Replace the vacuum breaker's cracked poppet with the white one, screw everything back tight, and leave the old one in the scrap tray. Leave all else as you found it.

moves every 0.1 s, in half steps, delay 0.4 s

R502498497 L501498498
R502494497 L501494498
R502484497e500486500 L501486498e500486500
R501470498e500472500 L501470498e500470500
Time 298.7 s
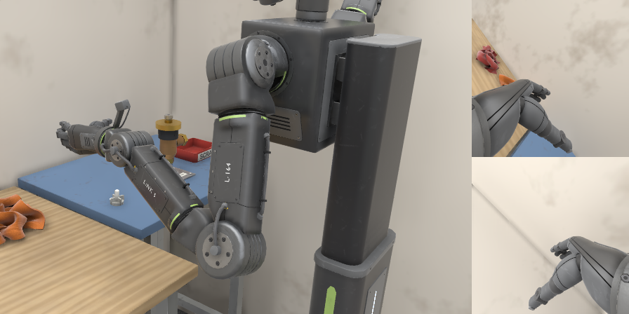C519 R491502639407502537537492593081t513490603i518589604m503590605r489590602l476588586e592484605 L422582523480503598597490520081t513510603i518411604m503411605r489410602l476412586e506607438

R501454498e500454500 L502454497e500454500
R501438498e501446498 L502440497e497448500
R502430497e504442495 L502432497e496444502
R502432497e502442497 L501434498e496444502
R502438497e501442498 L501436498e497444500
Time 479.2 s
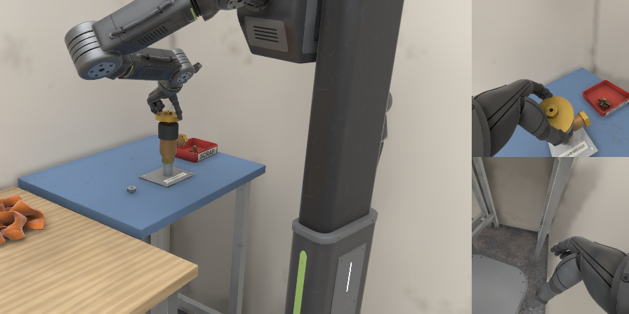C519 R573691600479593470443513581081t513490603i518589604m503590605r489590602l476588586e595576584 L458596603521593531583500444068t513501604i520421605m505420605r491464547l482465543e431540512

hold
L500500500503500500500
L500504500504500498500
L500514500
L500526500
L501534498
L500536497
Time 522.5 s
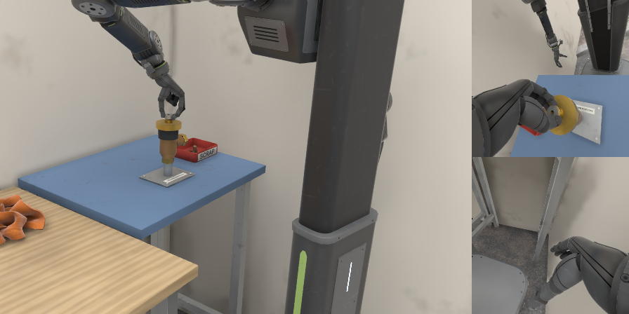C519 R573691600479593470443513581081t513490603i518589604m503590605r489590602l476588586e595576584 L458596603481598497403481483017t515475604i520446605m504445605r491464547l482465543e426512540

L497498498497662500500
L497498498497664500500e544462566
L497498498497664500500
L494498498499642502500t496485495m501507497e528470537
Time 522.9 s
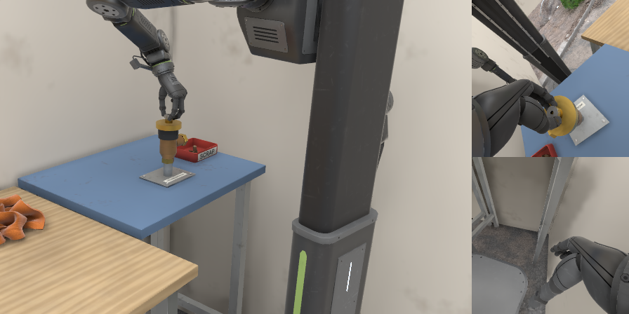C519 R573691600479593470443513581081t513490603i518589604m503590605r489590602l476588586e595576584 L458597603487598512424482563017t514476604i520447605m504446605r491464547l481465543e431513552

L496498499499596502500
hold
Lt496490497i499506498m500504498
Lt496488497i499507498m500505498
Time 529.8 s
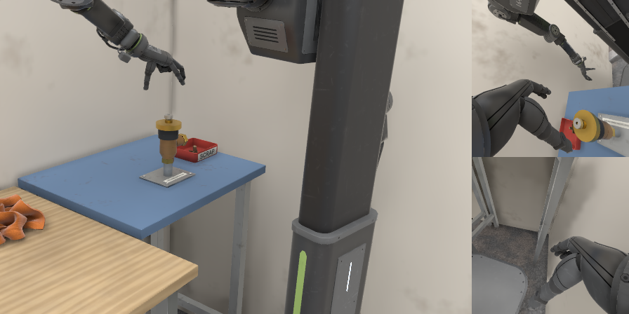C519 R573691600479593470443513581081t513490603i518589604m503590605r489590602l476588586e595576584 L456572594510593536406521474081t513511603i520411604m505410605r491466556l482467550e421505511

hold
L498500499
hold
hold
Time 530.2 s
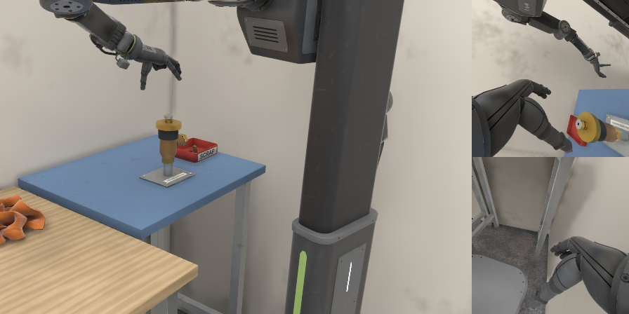C519 R573691600479593470443513581081t513490603i518589604m503590605r489590602l476588586e595576584 L454570589512588545410529468081t513511603i520411604m505410605r491466556l482467550e423508497

hold
hold
hold
hold
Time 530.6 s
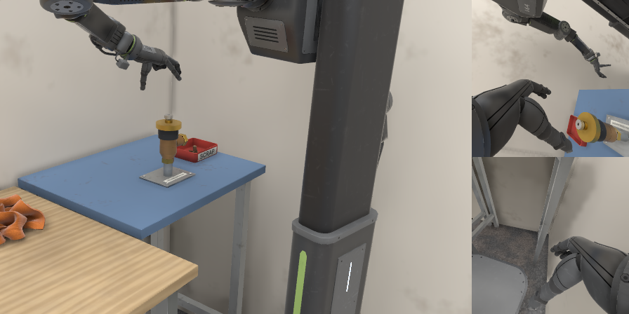C519 R573691600479593470443513581081t513490603i518589604m503590605r489590602l476588586e595576584 L454570589512588545410529468081t513511603i520411604m505410605r491466556l482467550e423508496

hold
hold
hold
hold
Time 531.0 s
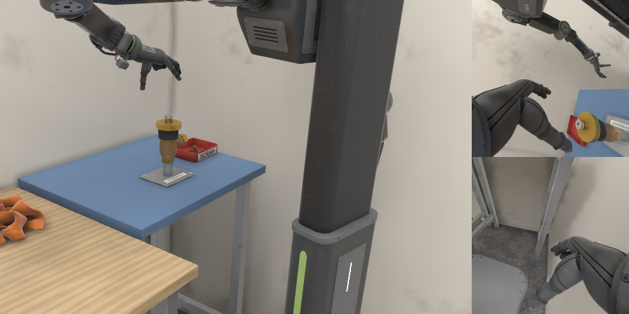C519 R573691600479593470443513581081t513490603i518589604m503590605r489590602l476588586e595576584 L454570589512588545410529468081t513511603i520411604m505410605r491466556l482467550e423508496

hold
hold
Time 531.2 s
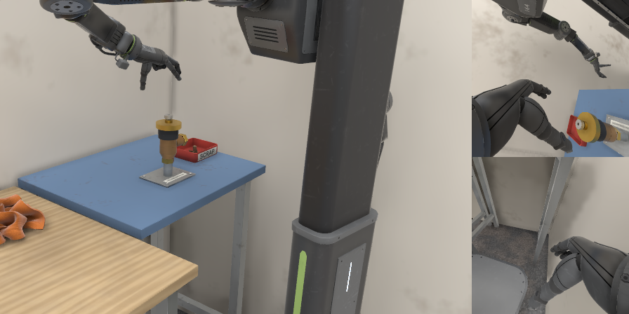C519 R573691600479593470443513581081t513490603i518589604m503590605r489590602l476588586e595576584 L454570589512588545410529468081t513511603i520411604m505410605r491466556l482467550e423508496

hold
hold
hold
hold
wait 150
done
